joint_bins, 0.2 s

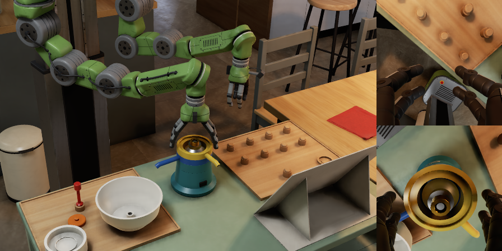R joints -26 41 33 40 118 150 96, 599 59 179, 0 0 -100, 66 75 0, 126, tips 19 -73 147, 18 73 147, -18 72 147, -18 -73 147. L joints 22 -7 96 23 120 148 -143, 494 369 182, 0 0 -100, 49 -87 0, 46, tips 18 31 147, 18 -31 147, -18 -30 146, -18 30 146. Torso joints 657. Base. Camera 1677 -914 1144, -64 56 -53, 65 76 2

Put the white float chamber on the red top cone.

133 122 145 122 118 140 113 255 128 128 128 128 128 128 128 128 128 128 128 128 128 128 128 128 128 128 128 93 128 128 128 128 128 128 128 128 128 128 128 128 128 128 128 128
